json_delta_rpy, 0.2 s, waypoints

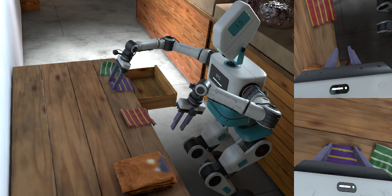R 671 -328 819, 44 2 -90, 3 -100 0, 88. L 485 258 882, 28 -20 -94, -96 -1 -28, 40. Base. Camera 1077 1447 1864, -29 -80 -53, -95 30 6

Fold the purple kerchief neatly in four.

{"right": {"position": {"x": 6.7, "y": 0.2, "z": -4.0}, "rotation": {"roll": -0.2, "pitch": -0.5, "yaw": 0.0}}, "left": {"position": {"x": 0.5, "y": -0.2, "z": -0.4}, "rotation": {"roll": 0.0, "pitch": 0.1, "yaw": 0.0}}, "base": {"forward": 0.2, "left": 0.0, "turn_left": 0.0}}
